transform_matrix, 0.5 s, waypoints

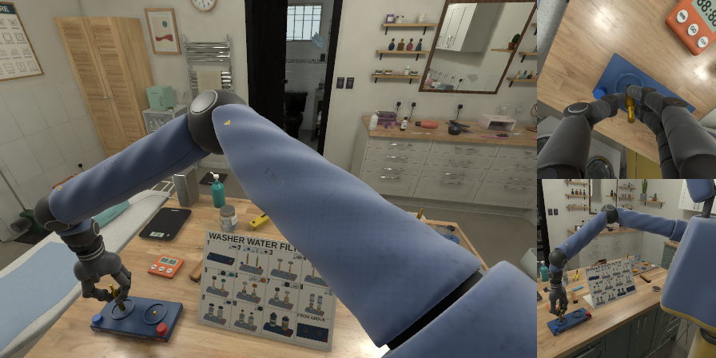R 716 322 106, 0 1 -100, 12 -99 -1, 1, tips 0 -12 176, 15 10 178, -15 12 178. Base. Camera 146 -23 801, 83 -22 -51, -25 -97 0
matrix: 0.993 0.122 0.002 0.716 0.122 -0.993 0.006 0.322 0.002 -0.006 -1.000 0.106; gripper: 0.001; thumb: 0.000 -0.012 0.176; index: 0.015 0.010 0.178; middle: -0.015 0.012 0.178
base: 0.000 0.000 0.000

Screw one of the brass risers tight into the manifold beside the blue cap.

matrix: 0.595 -0.804 0.002 0.720 -0.804 -0.595 0.006 0.319 -0.004 -0.005 -1.000 0.106; gripper: 0.000; thumb: 0.000 -0.006 0.173; index: 0.015 0.006 0.176; middle: -0.015 0.007 0.176
